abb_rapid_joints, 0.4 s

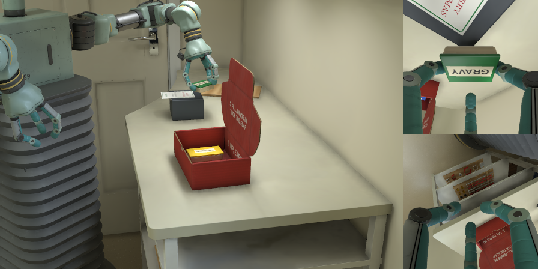R joints 86 59 -68 114 -103 105 112, 429 -215 169, -1 42 -91, -3 90 42, 35, tips 0 -26 146, 22 13 146, -22 12 146. L joints 80 97 -71 125 -119 90 115, 377 471 133, 39 -4 -92, -35 92 -19, 69, tips 0 45 147, 39 -24 147, -32 -18 146. Torso joints 339. Base. Camera 1481 -909 641, -59 72 -37, 78 63 0
T_ROB_R: MoveAbsJ [85.6,59.1,-67.9,113.7,-103.3,105.2,111.8], vmax, fine, tool0;
T_ROB_R: g_MoveTo 34.7;
T_ROB_R: Set_thumb [0.0,-25.6,146.4];
T_ROB_R: Set_index [22.2,12.7,146.4];
T_ROB_R: Set_middle [-21.6,12.4,146.3];
T_ROB_L: MoveAbsJ [80.0,97.1,-70.8,124.5,-119.0,90.0,114.8], vmax, fine, tool0;
T_ROB_L: g_MoveTo 68.8;
T_ROB_L: Set_thumb [0.0,44.6,146.6];
T_ROB_L: Set_index [39.2,-23.9,146.8];
T_ROB_L: Set_middle [-31.7,-18.3,145.7];
Set_torso [338.5];
Set_base [0.0,0.0,0.0];

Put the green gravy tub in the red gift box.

T_ROB_R: MoveAbsJ [85.5,59.1,-67.9,113.8,-103.3,105.2,111.8], vmax, fine, tool0;
T_ROB_R: Set_thumb [0.0,-25.7,146.1];
T_ROB_R: Set_index [22.2,12.3,146.6];
T_ROB_R: Set_middle [-22.0,12.5,146.4];
T_ROB_L: MoveAbsJ [80.6,81.5,-67.0,134.5,-123.7,97.6,123.6], vmax, fine, tool0;
T_ROB_L: g_MoveTo 49.1;
T_ROB_L: Set_thumb [0.0,37.4,145.8];
T_ROB_L: Set_index [31.6,-15.2,145.2];
T_ROB_L: Set_middle [-29.8,-16.9,145.1];
